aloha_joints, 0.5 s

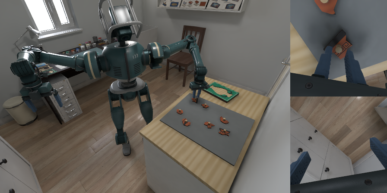R joints 4 111 9 108 -65 96 -160, 347 -433 287, 0 0 -100, 0 100 0, 110. L joints 72 112 -94 125 -97 69 8, 235 478 53, 1 0 -100, -10 -100 0, 24. Torso joints 343. Base. Camera 978 -73 732, -77 16 -61, 25 97 -5
[1.258, 1.960, -1.633, 2.181, -1.685, 1.207, 0.143, 0.22, 0.078, 1.945, 0.158, 1.877, -1.141, 1.674, -2.798, 1.00, 0.343, 0.000, 0.000, 0.000]

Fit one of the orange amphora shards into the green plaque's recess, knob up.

[1.227, 1.923, -1.684, 2.151, -1.721, 1.143, 0.161, 0.22, 0.080, 1.943, 0.157, 1.877, -1.142, 1.675, -2.798, 1.00, 0.343, 0.000, 0.000, 0.000]
